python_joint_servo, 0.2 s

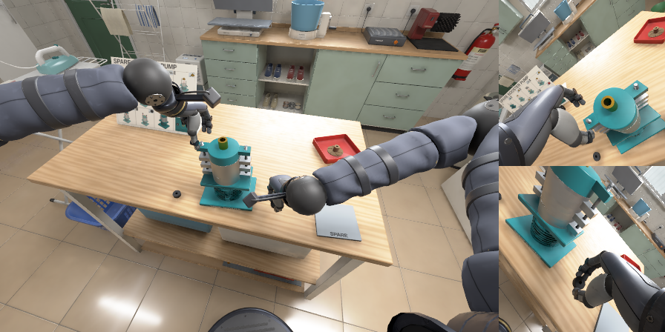R joints 97 40 -119 135 37 -77 108, 426 -119 86, 0 0 -100, 100 1 0, 20, tips 15 29 124, 24 64 125, 6 64 125, -10 42 56, -22 42 51. L joints 101 37 -93 107 70 -69 57, 561 75 243, -1 0 -100, -95 31 1, 57, tips 15 -12 124, 23 -82 125, 6 -86 125, -10 -40 66, -21 -39 59. Torso joints 756. Base. Head -6 48. Camera 129 -9 586, 67 -7 -74, -11 -99 0
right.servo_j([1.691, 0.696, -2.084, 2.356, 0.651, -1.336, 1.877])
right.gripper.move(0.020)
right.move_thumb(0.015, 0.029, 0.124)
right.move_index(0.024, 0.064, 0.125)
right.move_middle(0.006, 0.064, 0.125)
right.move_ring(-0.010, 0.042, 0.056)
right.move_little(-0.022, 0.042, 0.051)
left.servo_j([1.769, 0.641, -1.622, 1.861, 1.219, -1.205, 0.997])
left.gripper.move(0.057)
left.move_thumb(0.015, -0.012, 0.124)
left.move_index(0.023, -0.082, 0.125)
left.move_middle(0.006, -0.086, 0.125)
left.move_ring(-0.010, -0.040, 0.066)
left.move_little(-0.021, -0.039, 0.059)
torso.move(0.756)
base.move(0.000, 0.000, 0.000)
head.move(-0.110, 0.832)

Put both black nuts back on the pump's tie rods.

right.servo_j([1.854, 0.796, -2.045, 2.383, 0.824, -1.154, 1.570])
right.gripper.move(0.005)
right.move_thumb(0.016, 0.039, 0.121)
right.move_index(0.023, 0.060, 0.124)
right.move_middle(0.006, 0.058, 0.123)
right.move_ring(-0.010, 0.043, 0.056)
right.move_little(-0.021, 0.042, 0.051)
left.servo_j([1.704, 0.777, -1.640, 1.892, 1.205, -1.103, 0.848])
left.gripper.move(0.040)
left.move_thumb(0.015, -0.020, 0.124)
left.move_index(0.023, -0.074, 0.125)
left.move_middle(0.006, -0.075, 0.125)
torso.move(0.757)
